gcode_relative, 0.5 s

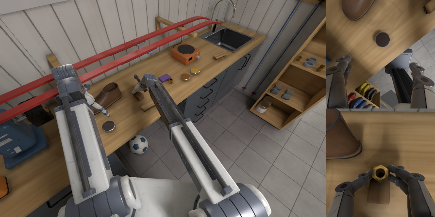R 757 238 54, 39 50 -77, 79 -62 0, 27, tips 0 -23 145, 12 21 146, -12 21 145. L 424 377 215, 0 0 -100, 0 -100 0, 126, tips 0 75 145, 12 -74 147, -12 -74 147. Camera 35 5 791, 61 3 -79, 5 -100 0

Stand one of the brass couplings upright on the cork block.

T1 G91 G1 X0.3 Y-0.1 Z-0.2 A0.0 B0.0 C0.0 S59.7
T1 M100 (thumb) 0.0 -11.8 0.2
T1 M100 (index) 0.0 11.1 1.2
T1 M100 (middle) 0.0 22.6 0.9
T2 G91 G1 X0.2 Y-0.3 Z0.2
